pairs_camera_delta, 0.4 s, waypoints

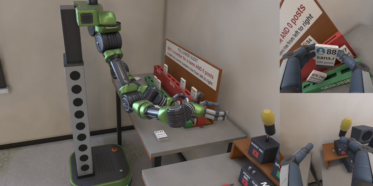R 359 74 1066, 99 4 16, 13 43 -90, 69, tips 0 -44 145, 12 43 147, -12 43 147. L 280 62 1461, 92 -6 39, 19 94 -29, 53, tips 0 36 145, 12 -35 147, -12 -35 147. Base. Camera 824, 1 -90 -43

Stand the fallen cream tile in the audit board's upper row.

R: position x=-37 y=+19 z=+124 rotation rx=+0.1 ry=-4.5 rz=-1.9 grip=+1 thumb thumb_x=+0 thumb_y=+0 thumb_z=+0 index index_x=+0 index_y=+0 index_z=+0 middle middle_x=+0 middle_y=+0 middle_z=+0 | L: position x=-3 y=-106 z=+33 rotation rx=-15.0 ry=+0.0 rz=-2.3 grip=-15 thumb thumb_x=+0 thumb_y=-10 thumb_z=-1 index index_x=+0 index_y=+7 index_z=-1 middle middle_x=+0 middle_y=+7 middle_z=-1 | base forward=+0 left=+0 turn_left=+0.0
